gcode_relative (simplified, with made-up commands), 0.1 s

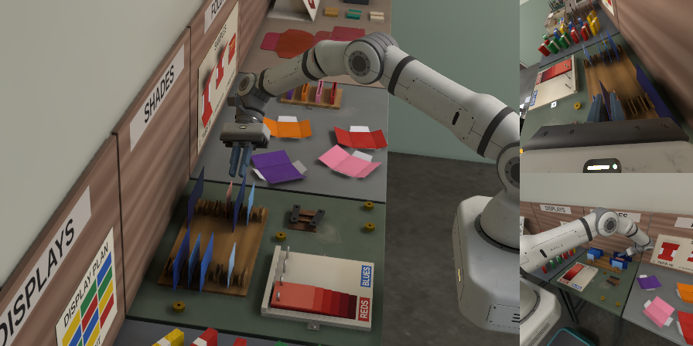R 670 -202 127, 3 80 -60, 96 -19 -21, 14. Base. Camera 413 1366 1067, 11 -85 -51, -99 -16 5

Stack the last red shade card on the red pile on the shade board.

G91 G1 X3.4 Y-4.3 Z-3.6 A-1.8 B-2.5 C2.4 S13.6
